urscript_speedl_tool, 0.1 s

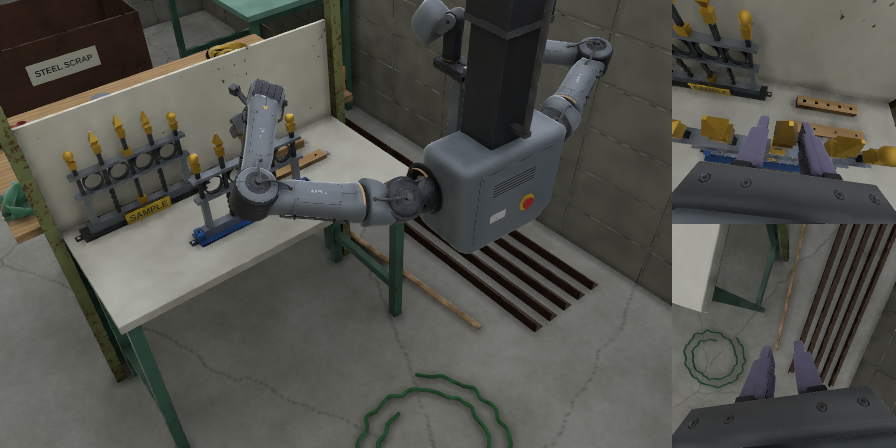R 371 1125 1802, -23 97 11, 42 0 91, 27. L -318 948 1498, -43 67 60, 81 0 59, 39. Base. Camera 1260, -3 66 75, 100 5 0

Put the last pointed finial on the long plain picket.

speedl(in_tool([0.000, 0.000, 0.000, 0.00, 0.00, 0.00]), a=5) # right
rq_move(183) # right
speedl(in_tool([-0.027, 0.001, -0.036, 0.00, 0.00, 0.00]), a=5) # left
rq_move(150) # left
set_base([0.000, 0.000, 0.00])
